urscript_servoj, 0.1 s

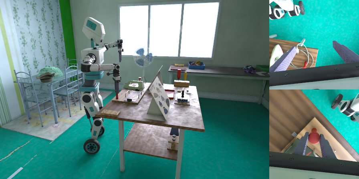R joints 50 85 -59 125 -97 85 -161, 334 -376 106, 0 0 -100, -34 94 0, 38. L joints 138 77 -112 119 -69 107 -137, 334 361 310, 0 0 -100, 0 100 0, 128. Torso joints 389. Base. Camera 479 -2008 679, 2 95 -32, 100 -2 0
servoj([0.8791, 1.4853, -1.0251, 2.1783, -1.6997, 1.4864, -2.8016]) # right
rq_move(180) # right
servoj([2.4070, 1.3496, -1.9462, 2.0688, -1.1956, 1.8760, -2.3970]) # left
rq_move(0) # left
set_torso([0.389])
set_base([0.000, 0.000, 0.0000])

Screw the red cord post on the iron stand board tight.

servoj([0.8735, 1.4847, -1.0191, 2.1779, -1.6995, 1.4874, -2.6188]) # right
rq_move(198) # right
